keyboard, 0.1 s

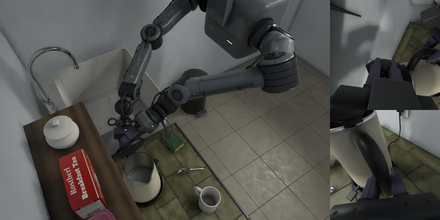R -173 931 475, 8 47 -88, -100 -1 -10, 27. L -146 758 446, -74 50 -45, 34 85 40, 23. Base. Camera 1051, -1 79 61, 100 1 0

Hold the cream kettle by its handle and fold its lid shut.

R> x27 L> d3 s5 i4 q1 j2 x23
